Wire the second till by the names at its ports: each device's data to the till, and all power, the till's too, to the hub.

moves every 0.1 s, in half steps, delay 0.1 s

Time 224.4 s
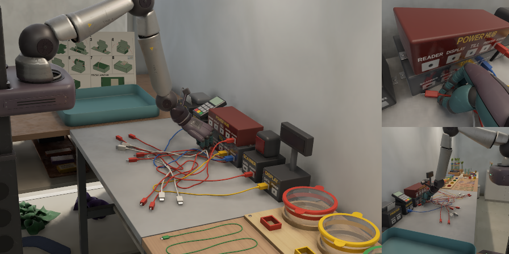C521 R518694717517591539592500460000t516537625i517553626m507543568r490541561l479540555e458565701

R497500497
R491500496500498500500m500500497r500501497l500501498
R482500495500496500500
R474498494500494500500m500501497r499501498l500501498
R470498495501494498500
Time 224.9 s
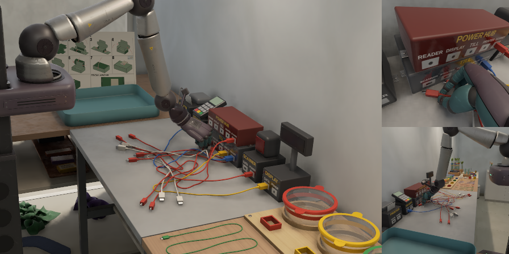C521 R517694717516591539592500461000t515537624i516553626m507544565r491541557l479541552e458564701

R470498495501494498500t501511497i502489496r499501499l500501499
R474498496500494500500t501509497i502491497
R482500497t501505498i501496498m500500502r500500501l500500501
Rt500497500i499505500m500500504r500499506l501499503
Rt500492500i498511500m500498508l501497506
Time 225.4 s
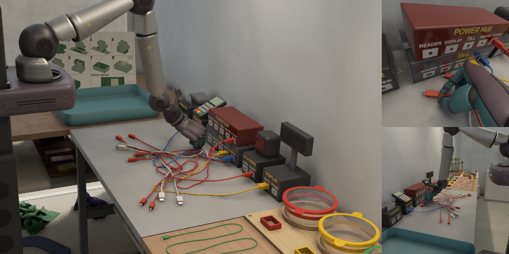C521 R512694716515591539594500465000t515537624i517554626m507544564r490542557l478541552e459563700

R497498497t500491500i498511499m500499505r500499504l501498506
Rt500491500r500500502
Rt500493500i500504500m500500502r500500502l500500503
Rt500498500i500501500r500500502
Rt500501500m500500502r500500502
